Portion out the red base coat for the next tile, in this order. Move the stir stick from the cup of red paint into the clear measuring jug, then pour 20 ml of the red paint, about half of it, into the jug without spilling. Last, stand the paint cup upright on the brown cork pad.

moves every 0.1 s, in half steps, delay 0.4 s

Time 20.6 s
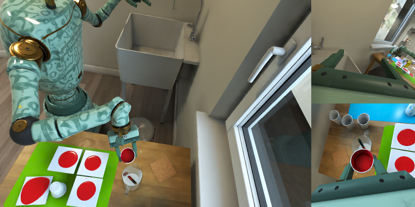C550 R495676321521589460406508467051e414635324 L495623552568507427428488432110e410671577

R500500500535500504500
R499502503534500505500
R498502501534502505500
R498504501533502503500
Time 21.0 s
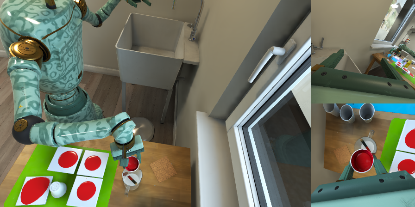C550 R498675316520597485407515467051e415635325 L495623552567507427428488432110e410671577

R498504501531500504500
R498504501528500504500
R500504500523500502500
R499504498518500503500
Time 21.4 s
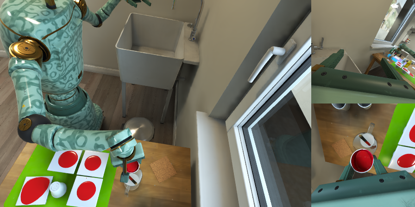C550 R498676316517598511406520472051e419634326 L495623552568507427428488432110e410671577

R499500498514500503500
R499500498507502500500
R498500501
R497498499500500500500
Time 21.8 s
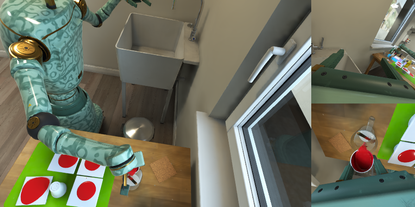C550 R498677316515594531406523476051e424635329 L495624552568507427428488432110e410671577

hold
hold
hold
hold
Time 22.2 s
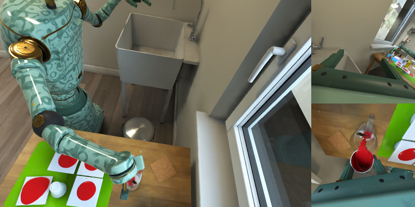C550 R498677316514592537405524478051e427634330 L495624552567507427428488432110e410671577

hold
hold
hold
hold
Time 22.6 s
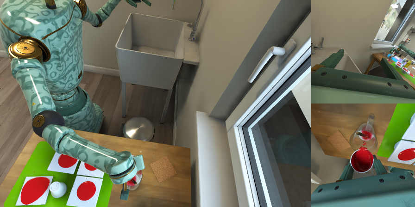C550 R498677316514592538405523478051e427634331 L495624552567507427428488432110e410671577

hold
hold
hold
hold
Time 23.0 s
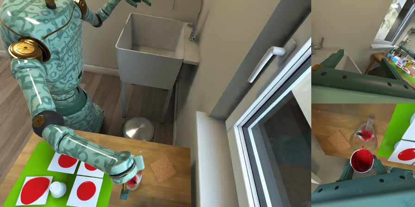C550 R498677316514592538405523478051e427634331 L495624552567507427428488432110e410671577

hold
hold
hold
R498498501493500500500
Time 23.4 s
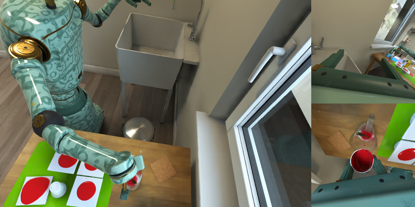C550 R498677316514592538405523478051e427634331 L495624552567507427428488432110e410671577

R498496501485500498500
R499494503472500496500
R500492500464498494500
R500492500459498495500
